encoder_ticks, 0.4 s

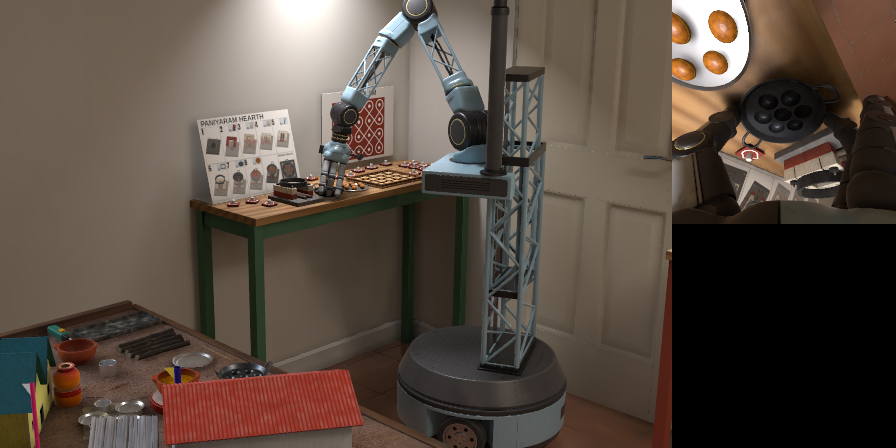R joints 40 35 49 131 -55 23 -60, 585 45 26, 17 12 -98, -38 92 4, 111, tips 0 -69 176, 30 108 170, 0 65 178, -30 107 170. Torso joints 474. Base. Camera -699 3164 770, 36 -90 -25, -93 -37 0
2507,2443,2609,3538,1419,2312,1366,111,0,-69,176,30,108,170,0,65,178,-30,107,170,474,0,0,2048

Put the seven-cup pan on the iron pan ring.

2579,2416,2700,3530,1499,2366,1298,96,0,-60,177,30,103,173,0,51,178,-30,96,175,474,0,0,2048
